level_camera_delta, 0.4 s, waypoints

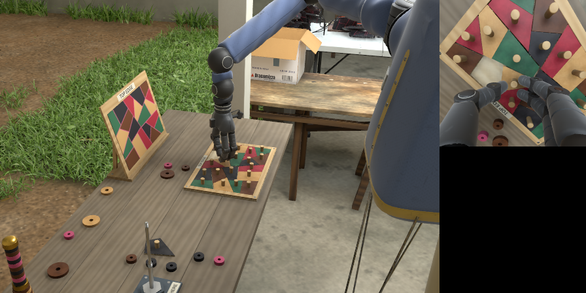R 8 921 1631, -1 100 0, 48 1 -88, 19, tips 0 -21 177, 15 20 178, -15 20 178. Base. Camera 966, 0 48 88, 100 0 0

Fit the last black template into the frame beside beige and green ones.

R491464478500500500501t500500500i500500500m500499500 B500500500
